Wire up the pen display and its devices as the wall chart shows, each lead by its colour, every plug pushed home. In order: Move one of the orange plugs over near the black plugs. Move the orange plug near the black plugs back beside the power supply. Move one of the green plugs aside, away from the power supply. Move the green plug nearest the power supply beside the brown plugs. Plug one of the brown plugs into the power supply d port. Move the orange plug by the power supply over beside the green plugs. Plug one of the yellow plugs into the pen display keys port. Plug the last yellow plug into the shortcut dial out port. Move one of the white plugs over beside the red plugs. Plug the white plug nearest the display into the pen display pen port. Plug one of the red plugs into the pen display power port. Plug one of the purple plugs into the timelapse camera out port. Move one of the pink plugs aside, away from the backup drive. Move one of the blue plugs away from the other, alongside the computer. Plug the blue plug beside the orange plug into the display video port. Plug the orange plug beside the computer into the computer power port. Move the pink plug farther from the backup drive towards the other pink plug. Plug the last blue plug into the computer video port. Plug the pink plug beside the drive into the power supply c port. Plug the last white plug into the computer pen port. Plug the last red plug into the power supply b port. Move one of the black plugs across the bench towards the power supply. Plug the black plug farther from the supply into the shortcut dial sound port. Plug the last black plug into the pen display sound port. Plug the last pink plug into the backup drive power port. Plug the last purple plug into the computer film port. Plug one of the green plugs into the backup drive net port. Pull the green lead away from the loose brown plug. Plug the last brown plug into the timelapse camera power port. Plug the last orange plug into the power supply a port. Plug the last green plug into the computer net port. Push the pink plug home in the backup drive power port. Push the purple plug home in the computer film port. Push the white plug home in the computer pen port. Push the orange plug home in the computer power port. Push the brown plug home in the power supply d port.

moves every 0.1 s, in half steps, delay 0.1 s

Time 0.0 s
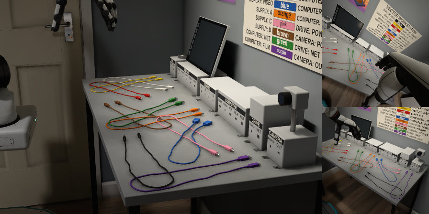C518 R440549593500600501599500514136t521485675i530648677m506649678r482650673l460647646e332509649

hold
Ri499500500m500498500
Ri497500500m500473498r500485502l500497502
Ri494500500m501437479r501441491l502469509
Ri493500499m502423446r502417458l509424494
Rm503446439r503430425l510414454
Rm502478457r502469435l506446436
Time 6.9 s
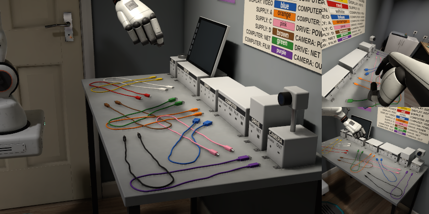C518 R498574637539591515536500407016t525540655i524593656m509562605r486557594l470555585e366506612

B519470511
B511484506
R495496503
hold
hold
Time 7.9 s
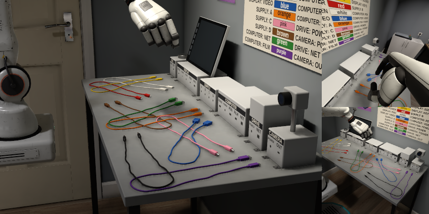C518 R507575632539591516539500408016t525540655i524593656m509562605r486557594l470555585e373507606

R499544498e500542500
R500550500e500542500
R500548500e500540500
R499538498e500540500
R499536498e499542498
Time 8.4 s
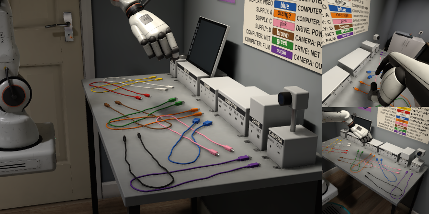C518 R507587632539591516539500408016t525540655i524593656m509562605r486557594l470555585e373518606

R499536498e500542500
R499532498e499540498
R499518498e497532499
hold
hold
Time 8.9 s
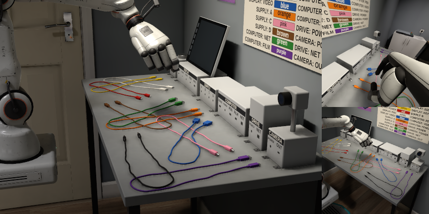C518 R507595632539591516539500408016t525540655i524593656m509562605r486557594l470555585e373527605

hold
hold
R503506501t500502500
R518538508i500499500
R535572515t500506499i501496499m500500498r500500498l500500498
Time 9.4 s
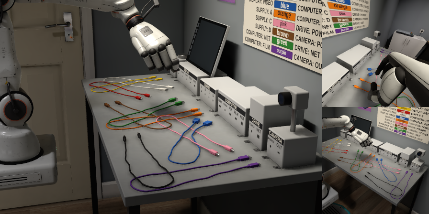C518 R507596632539591516539500408015t525541655i524593656m509562605r486557594l470555585e375527607

R543586516t499500500i500499500m500500501r501500500l501500500
R540580515t500504498i501496498m500500498r500500498l501500499
R533568512t500499501i500500501m500500501r500500501l500500501
R528556510t500501500i500497500m500500499r499500500l500501500
R520538507t500504499i500494499m500500496r500501496l500501497
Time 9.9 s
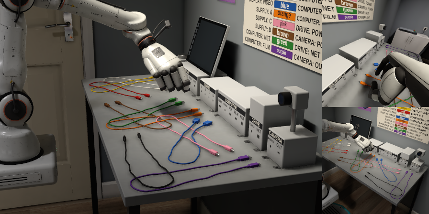C518 R518617637538591516539500408010t525544654i525590656m509562604r486557593l470555584e389528613

R512528505t500499500i499500500m500500501r500500501l500500501
R505514502
Rr500500503l500500502
R499498498l501500500
Rl501500500
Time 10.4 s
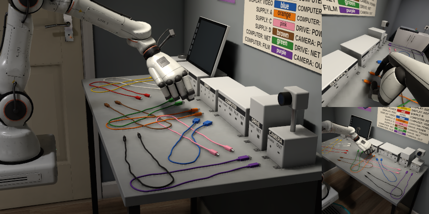C518 R520622638539591516539500408011t524543654i525590656m509562605r486557594l469556584e392529615

R503504501
R520526507502504499500
R536550512504508500500
R531556511503508501500
R516542505502504499500
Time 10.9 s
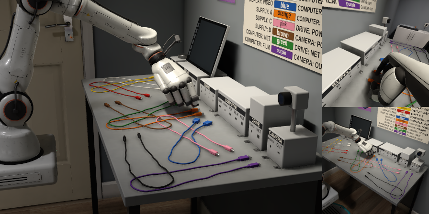C518 R526631640539591516535502406012t524543654i525590656m509562605r486557594l470556585e401532619

R504528503
R499518498
R497518499
hold
Ri500501501
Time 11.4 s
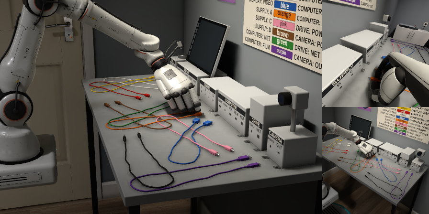C518 R527634640541590515534500406011t524543654i525589655m509562605r486557594l470556585e403532620

Ri500501502
Rt500503500i500499501
Rt500505500i500497501
Ri500496501
Rt500503500
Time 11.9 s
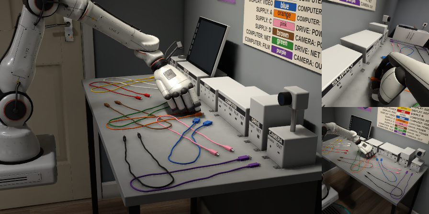C518 R527634640541590515534500406007t525547654i525589656m509562605r486557594l470556585e403532620

Rt500502500i500496500
Rt500502500i500495500
Rt500503500
Rt500503500
Rt500503500i500496500
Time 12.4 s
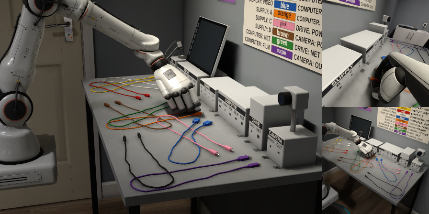C518 R527634640541590515534500406001t525551655i526584656m509562605r486557594l470556585e403532620

Rt500503500i500496501
Rt500503500i500497501
Rt500502499i500499500
Rt500503498i500499499m500500498r500500498l500500498
Rm500500496r500500496l500501497
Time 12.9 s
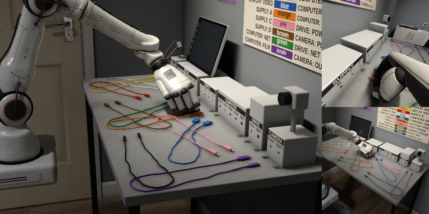C518 R527634641541590515534500406000t525552655i526580655m509562605r486557594l470556584e403532620

Rt500505498i500497499m500500496r500500496l500500497
Rt500506497i500496499m500500496r500501496l501501497
hold
R497506495t501507497i501495498m500500498r500501498l500501498
R493472490504504503500
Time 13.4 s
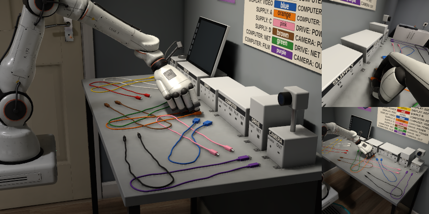C518 R527634641540590515534500406000t524552654i526580655m509562599r486558588l470557580e403532620

R485432481504512503500t501509496i501494497m500500498r499500498l500500499
R473408471503520501500
R462416459503528501500t501510496i501492497l501500499
R458430452503532501500
R458438448500534500500t501511495i502490495m500501498r500501498l501500499
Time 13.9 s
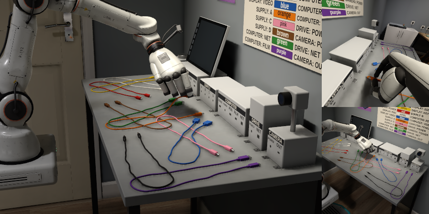C518 R520615632542590509515503401000t525553655i526580657m509562597r486558587l470557578e394529615

R459450445498536501500
R462460443498538501500t501512494i502488493l500500499
R467470443501538502500
R467472443501538502500t502514494i503487493m500500499r500501499l500501499
R467470443498536501500
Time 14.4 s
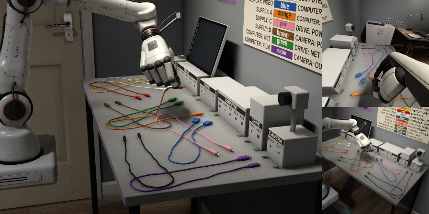C518 R510604616543590495481504402000t524553655i526580657m509563595r486559585l469557577e391529613

R467472443498536501500t502515493i503486492m500500498r500501498l501500499
R467474443498538501500
R467476443499538503500t502515492i502484491l501500499
R465480444499536503500
R463486445498536501500t502516491i503483490m500500499r500500499l500501499
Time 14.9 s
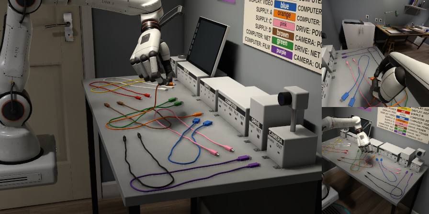C518 R501598600538591482450503413000t524553655i526581657m509563593r486560583l469558576e392529612

R462498450498538501500
R460508451498538501500t503518490i504482489m500500498r500501498l500500499
R460514451498536501500
R459518454498536501500
R459520454501538502500t502519489i504481488m500501499l501501499
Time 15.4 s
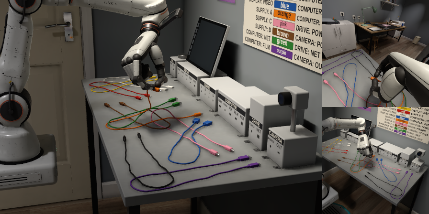C518 R491600586530590469424503435000t525553655i526580657m509563591r486560581l469558574e394529610

R459520454501538502500
R460524451499536503500t502520489i504480488m500501499r499501499
R463532447499534503500
R469548439500532500500t503521488i504479487m500500499r499501498l500500499
R477560435500530500500
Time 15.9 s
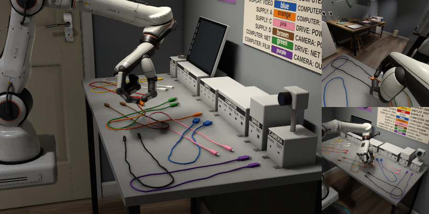C518 R480609572519591462407504463000t525553655i526580657m509564590r485561580l469559573e398530608

R485570433499524503500
R491570437500518500500
R496566441500514500500
R498556449500510500500
R501544461500506500500
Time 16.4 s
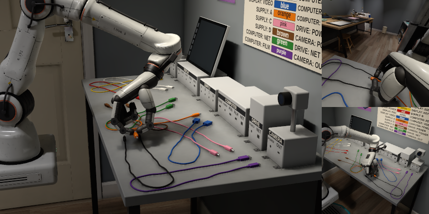C518 R478628555510591459402502480000t525553655i526580657m509564590r485561579l469559573e408533603

R503530471
R503520480
R500514487
R499506494t502519490i504481488m500500499l500500499
Rt502515492i503484491m500501498r500501498
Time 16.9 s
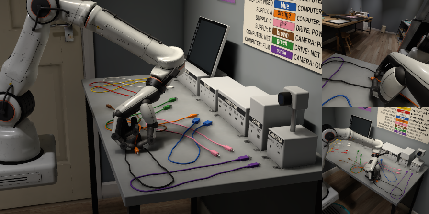C518 R479633550510591459402502481000t525553655i526580657m509564589r485561579l468559572e411535601

R500500500t501511494i502488493m500501497l500501498
Rt501509495i502489494m500500499l501501499
Rr500500501l501500500
Rt501507497i502492496r500500501
Rt500502499i500498499r499500500l500499500
R499500498t500499500i500501500m500501500r500500499l499500500
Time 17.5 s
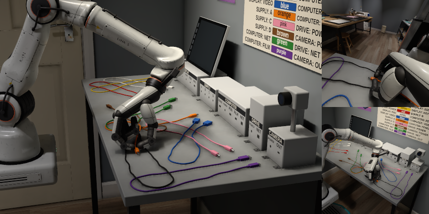C518 R479634550510591459402503481000t525553655i526580657m509564587r486562579l468560571e411535601

Ri500502500
Rt500498500i500503500
R500500500t500497500i499503500l501500500
Rt500493500i499506500m500498505r500498503l501500502
Ri499504500m500497510r500497508l502497506
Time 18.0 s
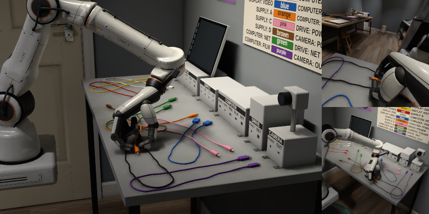C518 R479634550510591459402503481005t525549655i525585657m509564589r486561579l467560572e412535601

Rt500497500m499499510r500498506l502497509
Rm499500509r500498509l502496506
Rm500500503l501499506
R498498501m500500503r500499507l501499504
Rm500500503r500500503
